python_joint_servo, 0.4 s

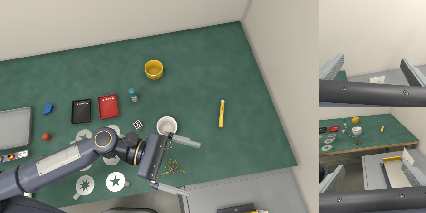R joints -15 19 -13 95 55 77 69, 444 -31 245, -4 93 -36, 100 6 4, 110. L joints -12 -41 -43 115 48 42 91, 339 412 340, 96 -27 0, -27 -96 8, 110. Torso joints 460. Camera 294 357 880, -6 37 -93, 100 2 -5
right.servo_j([-0.254, 0.331, -0.224, 1.661, 0.968, 1.336, 1.207])
right.gripper.move(0.110)
left.servo_j([-0.211, -0.711, -0.743, 2.015, 0.845, 0.735, 1.580])
left.gripper.move(0.110)
torso.move(0.460)

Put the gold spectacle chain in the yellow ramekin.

right.servo_j([-0.255, 0.329, -0.224, 1.661, 0.968, 1.337, 1.209])
left.servo_j([-0.410, -0.594, -0.743, 2.130, 1.069, 0.232, 1.493])
